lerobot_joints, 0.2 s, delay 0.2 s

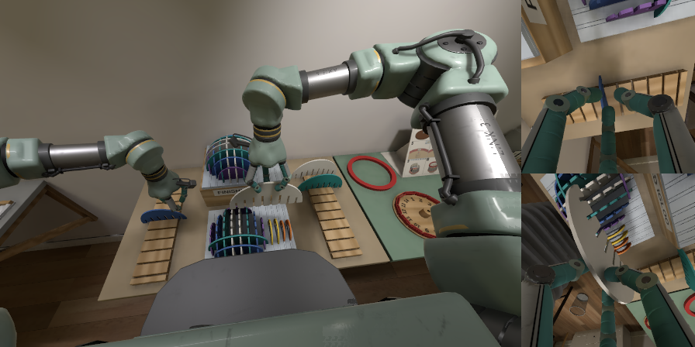R joints 109 23 -103 111 -97 96 -66, 398 -60 299, -13 -1 -99, 50 -86 -6, 26, tips 0 -30 146, 3 2 143, -27 15 147. L joints 97 47 -113 113 -117 85 -122, 449 240 168, -1 -1 -100, -95 -31 1, 18, tips 0 17 147, 15 -9 147, -15 -9 146. Torso joints 451. Base. Camera 105 -8 684, 65 -8 -76, -11 -99 0
{"right_j1.pos": 108.6, "right_j2.pos": 22.5, "right_j3.pos": -102.8, "right_j4.pos": 111.3, "right_j5.pos": -97.4, "right_j6.pos": 96.1, "right_j7.pos": -65.6, "right_grip.pos": 19, "right_thumb_x.pos": 0.0, "right_thumb_y.pos": -29.8, "right_thumb_z.pos": 146.1, "right_index_x.pos": 2.5, "right_index_y.pos": 1.6, "right_index_z.pos": 143.5, "right_middle_x.pos": -26.6, "right_middle_y.pos": 15.4, "right_middle_z.pos": 146.8, "left_j1.pos": 96.6, "left_j2.pos": 47.5, "left_j3.pos": -112.9, "left_j4.pos": 112.9, "left_j5.pos": -117.0, "left_j6.pos": 84.7, "left_j7.pos": -121.6, "left_grip.pos": 13, "left_thumb_x.pos": 0.0, "left_thumb_y.pos": 17.1, "left_thumb_z.pos": 146.9, "left_index_x.pos": 14.7, "left_index_y.pos": -8.9, "left_index_z.pos": 146.5, "left_middle_x.pos": -15.2, "left_middle_y.pos": -8.5, "left_middle_z.pos": 146.3, "t1.pos": 451.3, "forward.pos": 0.0, "left.pos": 0.0, "turn_left.pos": 0.0}

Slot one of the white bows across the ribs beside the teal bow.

{"right_j1.pos": 102.6, "right_j2.pos": 7.1, "right_j3.pos": -100.4, "right_j4.pos": 105.1, "right_j5.pos": -97.8, "right_j6.pos": 92.8, "right_j7.pos": -54.9, "right_grip.pos": 16, "right_thumb_x.pos": 0.0, "right_thumb_y.pos": -28.5, "right_thumb_z.pos": 145.7, "right_index_x.pos": -0.1, "right_index_y.pos": 0.2, "right_index_z.pos": 142.2, "right_middle_x.pos": -26.2, "right_middle_y.pos": 15.8, "right_middle_z.pos": 146.6, "left_j1.pos": 96.2, "left_j2.pos": 56.2, "left_j3.pos": -118.4, "left_j4.pos": 102.9, "left_j5.pos": -114.5, "left_j6.pos": 78.6, "left_j7.pos": -154.9, "left_grip.pos": 13, "left_thumb_x.pos": 0.0, "left_thumb_y.pos": 17.0, "left_thumb_z.pos": 147.0, "left_index_x.pos": 14.8, "left_index_y.pos": -8.9, "left_index_z.pos": 146.5, "left_middle_x.pos": -15.4, "left_middle_y.pos": -8.5, "left_middle_z.pos": 146.3, "t1.pos": 451.3, "forward.pos": 0.0, "left.pos": 0.0, "turn_left.pos": 0.0}
